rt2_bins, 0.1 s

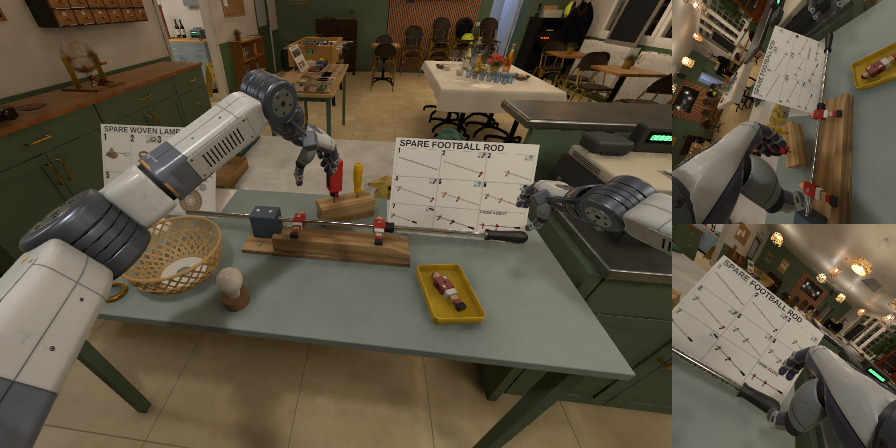R 706 -441 192, 35 0 -94, 93 -10 35, 51, tips 15 14 124, 23 80 125, 6 80 125, -10 40 66, -21 39 59. L 719 72 282, 20 16 -97, -63 78 0, 68, tips 16 -5 125, 21 -88 125, 5 -88 126, -12 -89 122, -27 -90 109. Base. Head 2 38. Camera 136 3 597, 79 3 -62, 4 -100 0

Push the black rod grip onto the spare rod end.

0 126 128 130 128 128 128 120 128 128 128 128 128 128 128 128 128 128 128 128 128 128 128 128 128 128 128 128 128 74 128 128 128 128 128 128 128 128 128 128 128 128 128 128 128 128 128 128 128 128
